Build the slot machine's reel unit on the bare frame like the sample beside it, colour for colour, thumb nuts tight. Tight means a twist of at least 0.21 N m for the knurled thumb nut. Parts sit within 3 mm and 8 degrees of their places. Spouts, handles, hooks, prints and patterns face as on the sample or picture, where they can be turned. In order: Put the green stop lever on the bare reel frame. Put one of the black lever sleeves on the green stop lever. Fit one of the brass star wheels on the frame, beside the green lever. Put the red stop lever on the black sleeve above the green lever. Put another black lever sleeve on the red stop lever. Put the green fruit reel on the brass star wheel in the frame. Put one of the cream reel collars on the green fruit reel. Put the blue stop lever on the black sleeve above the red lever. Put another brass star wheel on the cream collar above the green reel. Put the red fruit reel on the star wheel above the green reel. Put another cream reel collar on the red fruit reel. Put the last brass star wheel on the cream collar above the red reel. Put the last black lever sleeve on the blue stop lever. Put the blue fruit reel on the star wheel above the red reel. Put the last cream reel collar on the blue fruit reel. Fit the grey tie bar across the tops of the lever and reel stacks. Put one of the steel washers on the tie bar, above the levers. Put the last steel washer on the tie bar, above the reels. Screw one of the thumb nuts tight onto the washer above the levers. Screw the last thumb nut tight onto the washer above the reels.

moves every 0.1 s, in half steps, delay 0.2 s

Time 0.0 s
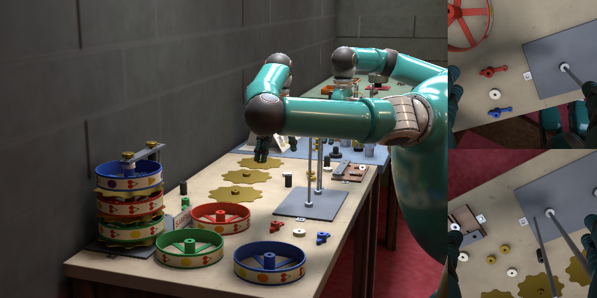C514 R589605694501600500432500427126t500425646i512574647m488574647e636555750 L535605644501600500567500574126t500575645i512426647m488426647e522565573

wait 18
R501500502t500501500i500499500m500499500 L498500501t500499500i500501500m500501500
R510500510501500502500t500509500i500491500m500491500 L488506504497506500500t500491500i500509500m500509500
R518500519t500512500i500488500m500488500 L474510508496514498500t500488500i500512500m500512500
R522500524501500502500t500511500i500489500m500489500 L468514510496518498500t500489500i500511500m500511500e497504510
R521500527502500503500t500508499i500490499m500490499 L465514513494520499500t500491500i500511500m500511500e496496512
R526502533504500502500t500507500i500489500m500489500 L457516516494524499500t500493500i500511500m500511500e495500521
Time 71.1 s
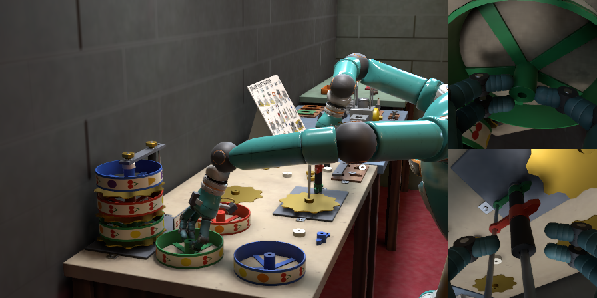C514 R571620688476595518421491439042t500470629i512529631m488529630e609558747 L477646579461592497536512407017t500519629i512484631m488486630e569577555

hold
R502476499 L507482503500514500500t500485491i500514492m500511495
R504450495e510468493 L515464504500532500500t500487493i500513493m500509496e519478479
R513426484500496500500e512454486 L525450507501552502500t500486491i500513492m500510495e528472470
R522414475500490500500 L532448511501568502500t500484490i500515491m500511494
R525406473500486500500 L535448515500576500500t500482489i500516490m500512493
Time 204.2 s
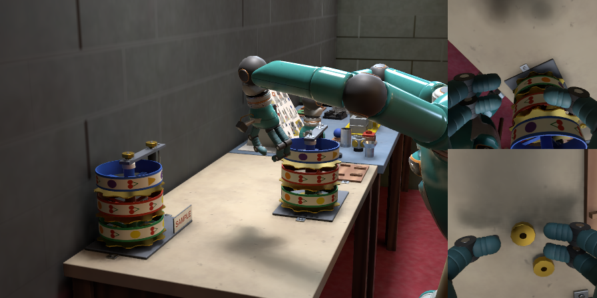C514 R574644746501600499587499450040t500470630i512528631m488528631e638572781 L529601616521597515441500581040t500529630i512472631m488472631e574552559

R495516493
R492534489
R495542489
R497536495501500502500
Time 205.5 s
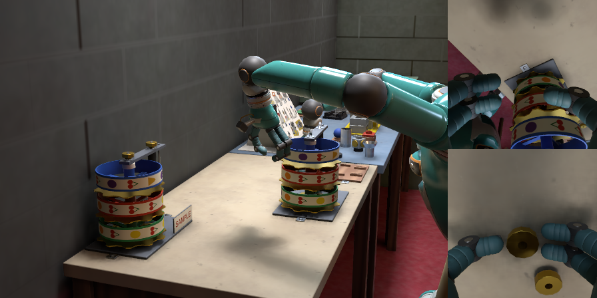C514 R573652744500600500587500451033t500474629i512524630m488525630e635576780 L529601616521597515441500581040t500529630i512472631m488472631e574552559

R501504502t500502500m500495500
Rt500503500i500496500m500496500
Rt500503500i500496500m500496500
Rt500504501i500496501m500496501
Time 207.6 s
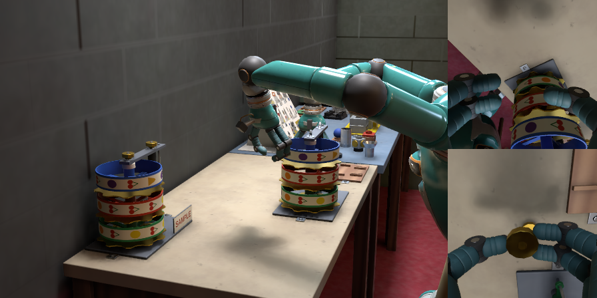C514 R572627733500600500595500468020t500479629i512518630m488516630e633565776 L529601616521597515441500581040t500529630i512472631m488472631e574552559

R491410438500476500500m500495498e471458462
R491410438499476498500e470458457
R492412437499476498500
R492414437500476500500
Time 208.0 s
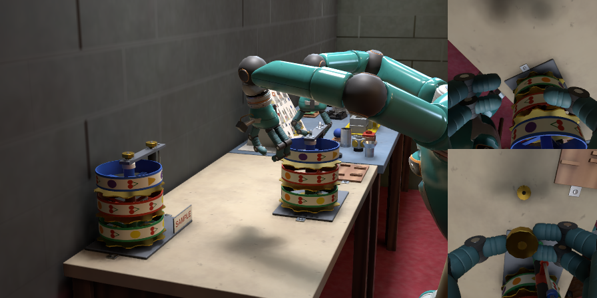C514 R570607720500600499599500485020t500479629i512518630m488515630e626556768 L529601616521597515441500581040t500529630i512472631m488472631e574552559

R493416431500476500500
R497424423500474500500
R501446411500472500500e470466436
R506470405500472500500e471474437
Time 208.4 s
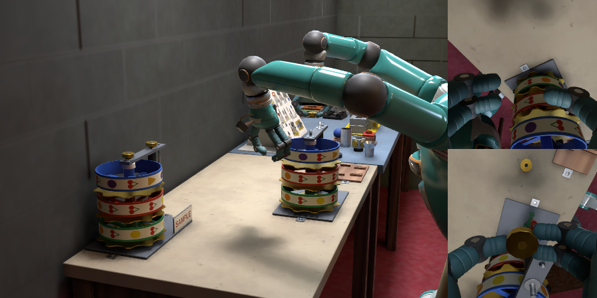C514 R569590705500600499600500504020t500479629i512518630m488515630e620548757 L529601616521597515441500581040t500529630i512472631m488472631e574552559

R510494420500478500500e475488451
R510510441500486500500
R506512471
R503504490498498501500t500505499i500495498m500497499
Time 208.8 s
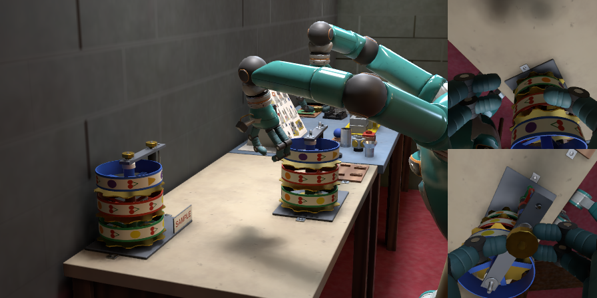C514 R570586690500600500598500519020t500479629i512518630m488515630e615545747 L529601616521597515441500581040t500529630i512472631m488472631e574552559

hold
Rt500505498
hold
R500506500503500498500
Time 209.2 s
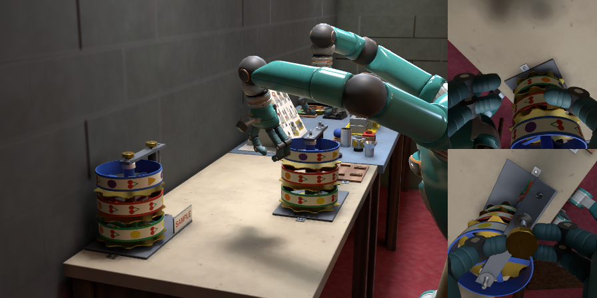C514 R571587687500600499598500521021t500479630i512518630m488516630e614545745 L529601616521597515441500581040t500529630i512472631m488472631e574552559

R500510500505500497500
R500512500506500498500
R501512502506500498500
R503512500506500498500
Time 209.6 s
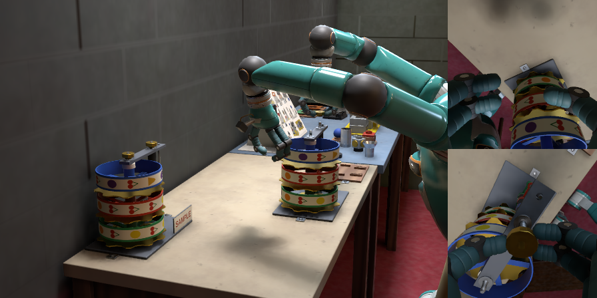C514 R571589687501600501598498521021t500479630i512518630m488516630e613546745 L529601616521597515441500581040t500529630i512472631m488472631e574552559

R500510500504500499500
R500510500504500499500
R500512500
R500512500502500499500
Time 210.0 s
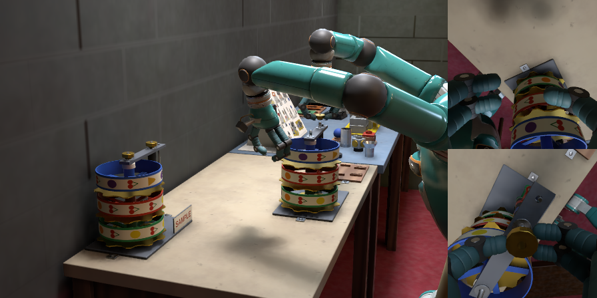C514 R571591687502600505598497521021t500479630i512518630m488516630e612546743 L529601616521597515441500581040t500529630i512472631m488472631e574552559

R500510500
R500510500
R500512500
R500512500
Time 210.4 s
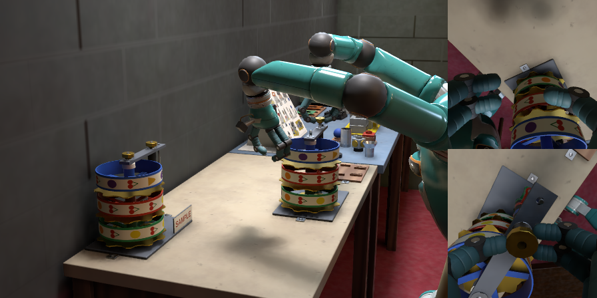C514 R571594687503600507598496521021t500479630i512518631m488516630e612547743 L529601616521597515441500581040t500529630i512472631m488472631e574552559

R500512500
R500510500
hold
Ri500494497
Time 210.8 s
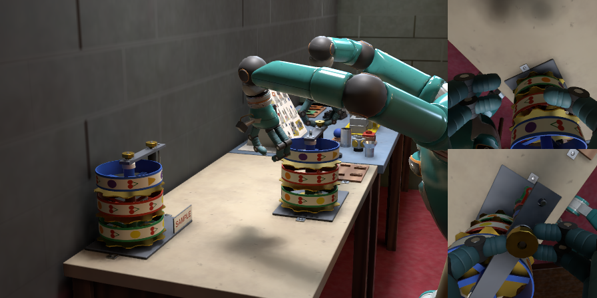C514 R571596687503600507598496521021t500479629i512518631m488516630e611548744 L529601616521597515441500581040t500529630i512472631m488472631e574552559

Rt500506498i500493496m500496498
Rm500495498
R500502500497504500500t500507497i500492496
R498500501491516504500
R497500502487536506500e516494523
R497500502491570504500m500494498
R497500502498598501500e513478501
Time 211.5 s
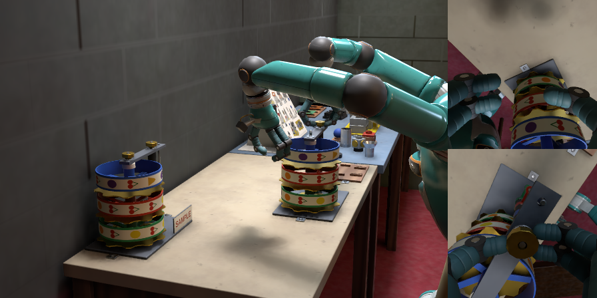C514 R571596687501600502599498513020t500479629i512518630m488516630e613548747 L529601616521597515441500581040t500529630i512472631m488472631e574552559

R497500502500608500500
R498500504500610500500e512476496
R498500504500610500500
R500500503500610500500e514472492
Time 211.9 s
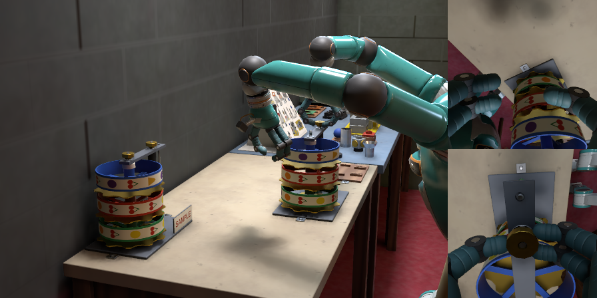C514 R571596687501600500590499456020t500479629i512518630m488516630e615545747 L529601616521597515441500581040t500529630i512472631m488472631e574552559

R500500503500610500500
R500500503500610500500
R500500503500610500500e515472490
R501500502500610500500
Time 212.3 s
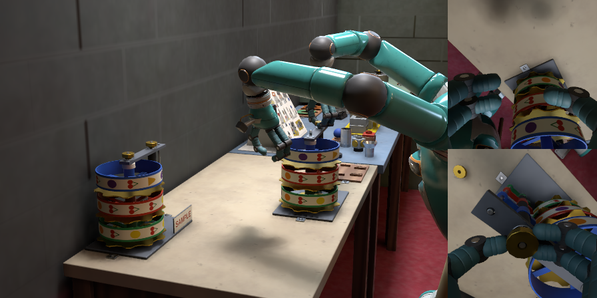C514 R571596687501600499521499402020t500479629i512518630m488516630e618539745 L529601616521597515441500581040t500529630i512472631m488472631e574552559

R501500502500608500500
R501500502500608500500e505492497
R501500502500608500500e500500500
R501500502500608500500
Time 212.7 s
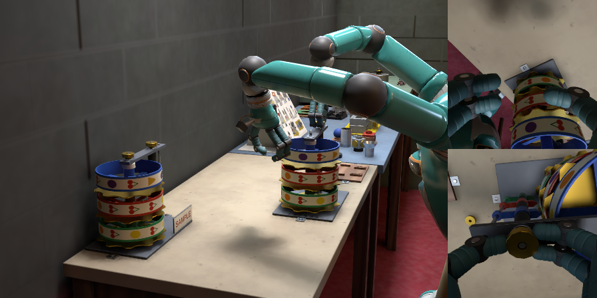C514 R571596687500600499444500417020t500479629i512518630m488516630e620535743 L528601616521597515441500581040t500529630i512472631m488472631e574552559

R500500500500610500500e498502501
R502500499500610500500
R500500500500608500500t500505498i500494497m500496498e498504501
R500500500500608500500
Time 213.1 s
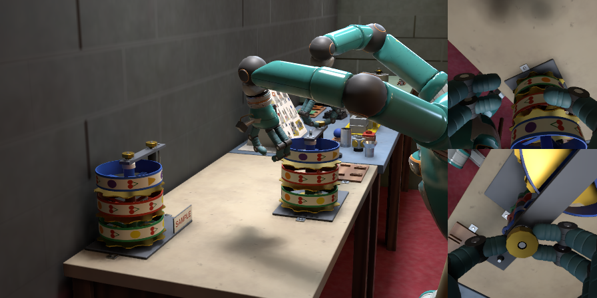C514 R571596688501600500401501483020t500479629i512518630m488515630e620535743 L529601616521597515441500581040t500529630i512472631m488472631e574552559

R499500498500608500500e499500498
R499500498500608500500i500495498e499500498
R499500498500610500500e497504500
R499500498500610500500t500507497i500494497
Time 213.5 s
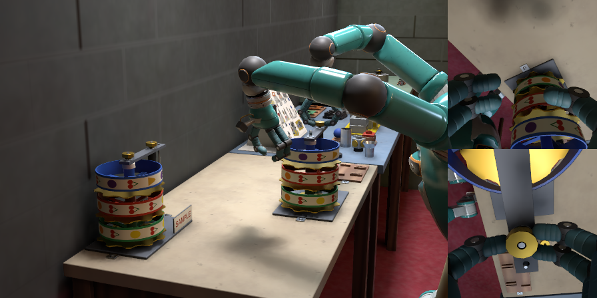C514 R571596688501600500419501559020t500479629i512517630m488515630e620535743 L529601616521597515441500581040t500529630i512472631m488472631e574552559

R499500498501608502500t500508497i500493497m500495497e499498498
R497500500501608502500
R497502500500608500500m500494497
R497500500500592500500
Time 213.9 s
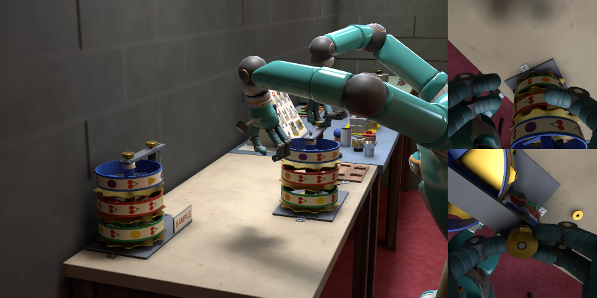C514 R571596687501600500476501597020t500479629i512518630m488516630e620535743 L529601616521597515441500581040t500529630i512472631m488472631e574552559

R497500500500552500500
hold
hold
R497500500500496500500t500506497i500494497m500495498
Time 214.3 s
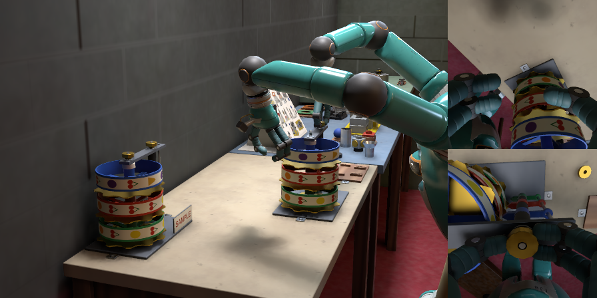C514 R571596687501600499538500593020t500479629i512518630m488516630e621532741 L529601616521597515441500581040t500529630i512472631m488472631e574552559

R497500500500486500500t500503499i500497499m500498499
R497500500500450500500t500499500i500501500m500501500e496506501
R497500500500414500500t500498500i500502500m500502500
R497500500500396500500t500497500i500502500m500503500
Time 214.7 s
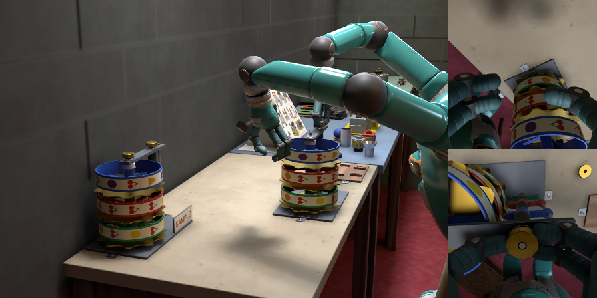C514 R571596687501600499535500594020t500479629i512518630m488516630e621532742 L529601616521597515441500581040t500529630i512472631m488472631e574552559

R497500500500394500500
R498500501500394500500t500499500e488524511
R500500500500392500500
R500500500500394500500
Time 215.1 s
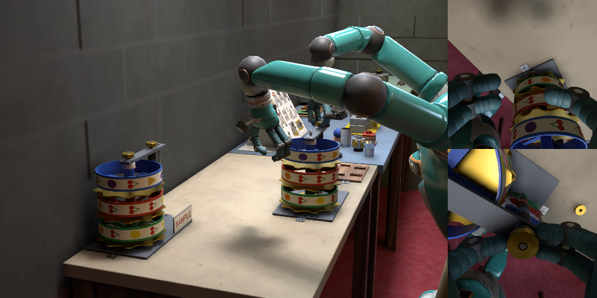C514 R571596687501600499459501591026t500476629i512520630m488519631e618538744 L529601616521597515441500581040t500529630i512472631m488472631e574552559

R501500502500396500500e489522508
R501500502500396500500
R500500500500394500500
R500502500500394500500e491520504
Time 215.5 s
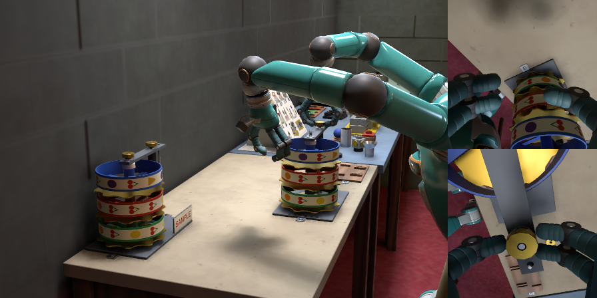C514 R571596687500600499410501544026t500476630i512521630m488519631e616542746 L529601616521597515441500581040t500529630i512472631m488472631e574552559

R500502500500396500500m500502500
R501500502500396500500t500501500
R500500500500394500500i500501500e490520502
R498500501500394500500
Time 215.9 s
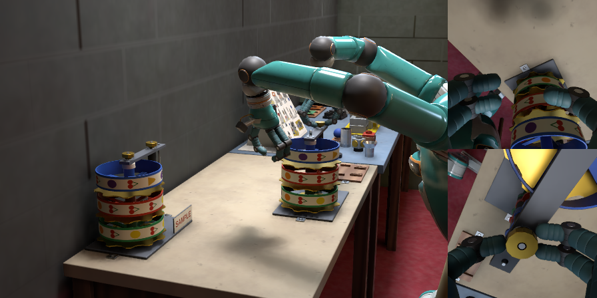C514 R571596688500600499405500468027t500476630i512521630m488520631e614547747 L529601616521597515441500581040t500529630i512472631m488472631e574553559

R499500498500396500500
R500502500500396500500
R500500500500396500500e493516500
R498498501500394500500
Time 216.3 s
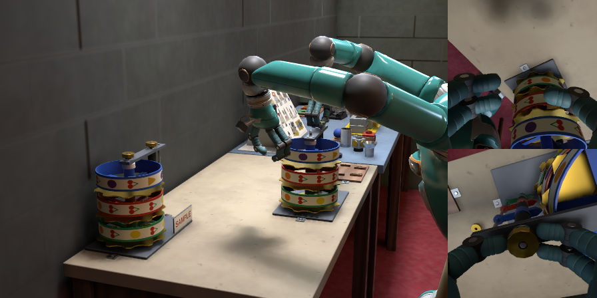C514 R571596687501600499463499407027t500477630i512521631m488521631e611553748 L529601616521597515441500581040t500529630i512472631m488472631e574552559

R500500500500394500500
R499500498500396500500e494512499
R500500500501396502500e502494499
R500500500500394500500e502494499
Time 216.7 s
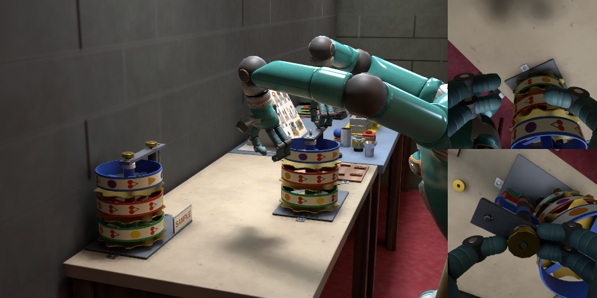C514 R571596688501600499539499408027t500477630i512522631m488521631e610557748 L529601616521597515441500581040t500529630i512472631m488472631e574552559

R500500500500394500500
R499500498500396500500e502496499
R500500500500396500500
R500498500500394500500e500500500
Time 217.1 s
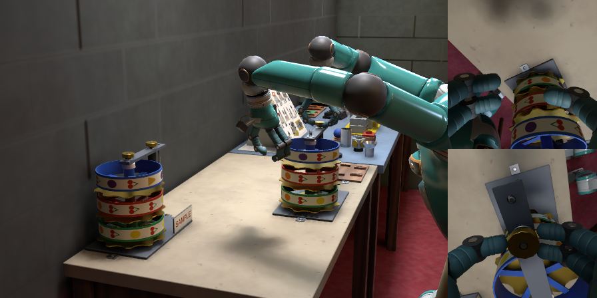C514 R571596688501600499592499462027t500477630i512522631m488521631e610556748 L529601616521597515441500581040t500529630i512472631m488472631e574552559

R500502500500394500500e503494500
R499500498498396501500
R500500500498402501500e496510501
R500500500500438500500
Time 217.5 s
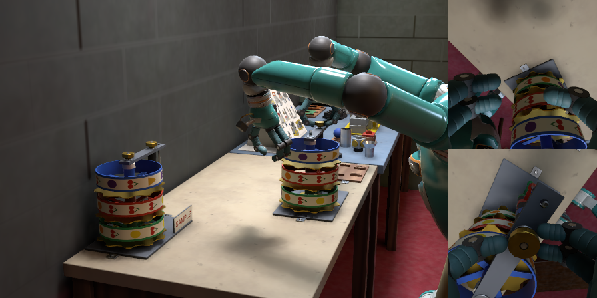C514 R571596687501600500596499529027t500477630i512522631m488521631e610555748 L529601616521597515441500581040t500529630i512472631m488472631e574552559

hold
R500500500500496500500
R500500500
hold
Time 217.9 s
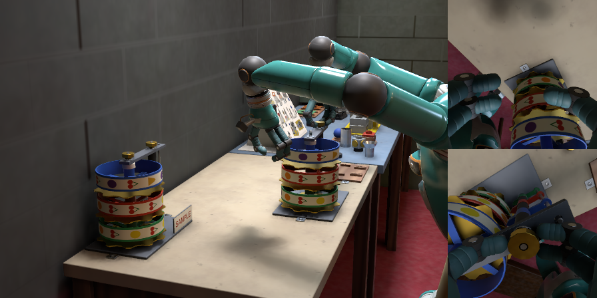C514 R571596687501600499573500569027t500477630i512522631m488521631e609557748 L529601616521597515441500581040t500529630i512472631m488472631e574552559

R500500500500506500500t500505500i500496500m500496500
R500500500500528500500t500506500i500495500m500495500
R500500500500554500500i500495500m500495500
R501500502500580500500t500500499i500499499m500499499e507482500
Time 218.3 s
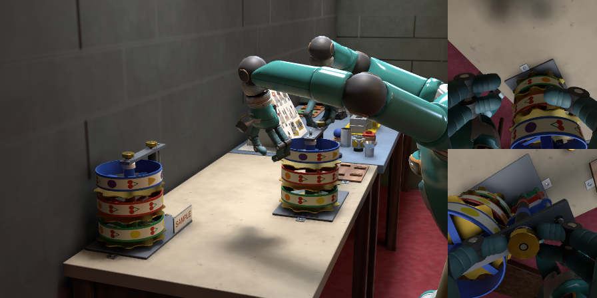C514 R571596687501600499575500566024t500479630i512520631m488520631e609557748 L529601616521597515441500581040t500529630i512472631m488472631e574552559

R501500502500598500500t500503497i500497498m500497498
R500502500500606500500t500507495i500494497m500495497
R500500500500608500500t500509495i500494497m500494497e509480499
R500500500500610500500i500493497m500493497
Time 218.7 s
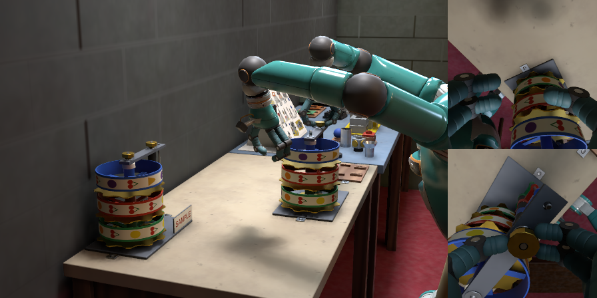C514 R571596687500600499599500510022t500479629i512519630m488519630e611554748 L529601616521597515441500581040t500529630i512472631m488472631e574552559

R500498500500610500500t500508497e512472496
R500498500500608500500m500494498
R500498500500608500500
R500498500500608500500e509480496
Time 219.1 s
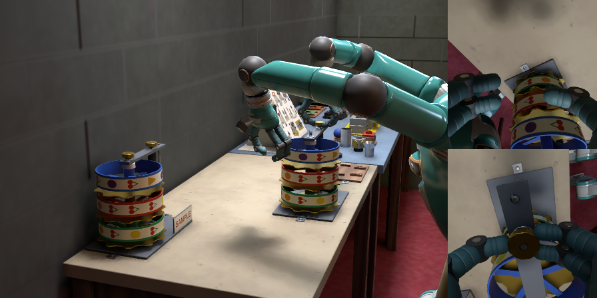C514 R571596688500600499576499435021t500480629i512519630m488518630e613548747 L529601616521597515441500581040t500529630i512472631m488472631e574552559

R500500500500608500500
R500500500500608500500e513474494
R500500500500608500500
R499498498500608500500e513472491
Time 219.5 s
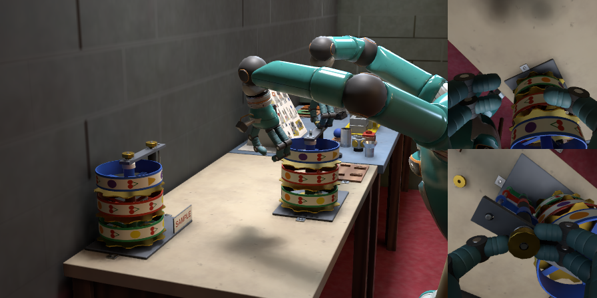C514 R571597688500600499507499400020t500480629i512519630m488518630e616544747 L529601616521597515441500581040t500529630i512472631m488472631e574552559

R499500498500608500500
R499500498500608500500e512474489
R497500500500608500500
R497500500500608500500e514474488
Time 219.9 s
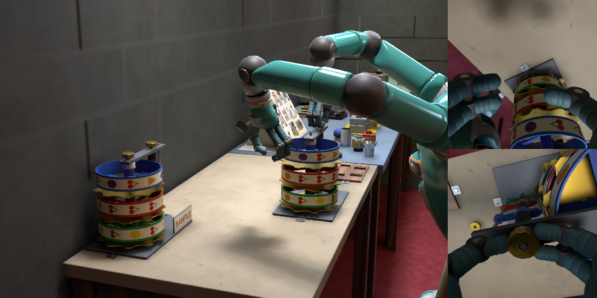C514 R571597688500600500434500425020t500480629i512519630m488518630e618538745 L529601616521597515441500581040t500529630i512472631m488472631e574552559

R497500500500608500500e509484491
R497500500500610500500
R497500500500610500500e502498499
R497500500500608500500
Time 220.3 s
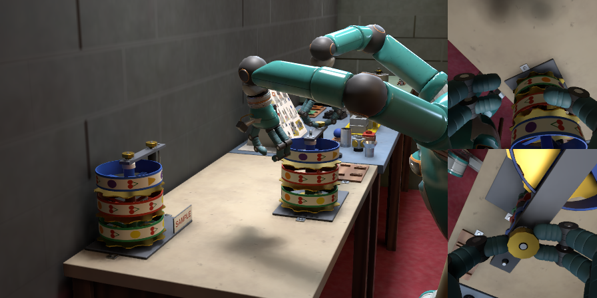C514 R571597687501600500400501495020t500480629i512518630m488517630e620535743 L529601616521597515441500581040t500529630i512472631m488472631e574552559

R498500501500608500500e497506502
R498500501500608500500
R498500501500608500500e497504502
R498500501500608500500
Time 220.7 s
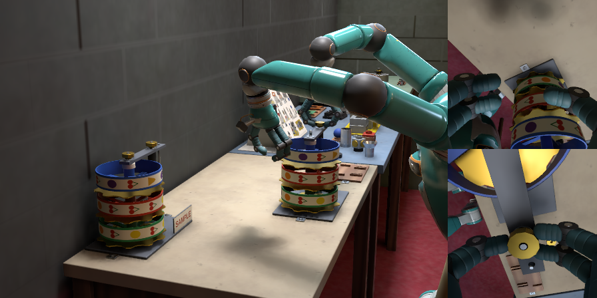C514 R571597687501600499421501561021t500480630i512518630m488517630e620535743 L529601616521597515441500581040t500529630i512472631m488472631e574552559

R498500501500608500500
R498500501502608499500
R498500501500602500500
R498500501500564500500e511482488
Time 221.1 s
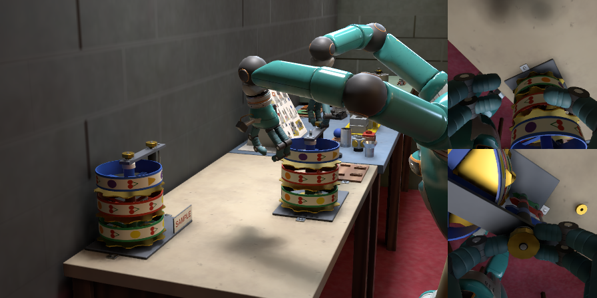C514 R571597687501600499488501599020t500480630i512518630m488517630e621533742 L529601616521597515441500581040t500529630i512472631m488472631e574552559

R498498501500524500500
hold
hold
R500500500500496500500t500506497i500495498m500496498
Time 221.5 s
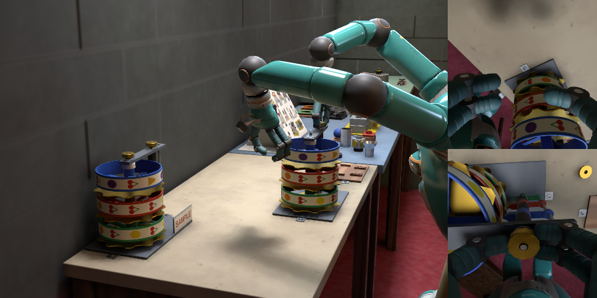C514 R571597687501600499536500593020t500480629i512518630m488518630e622530740 L529601616521597515441500581040t500529630i512472631m488472631e574552559

R500500500500484500500t500502499i500498499m500498499
R500498500500448500500t500499500i500501500m500501500
R500500500500410500500t500498500i500502500m500502500
R500500500500392500500t500498500i500502500m500502500e486526515
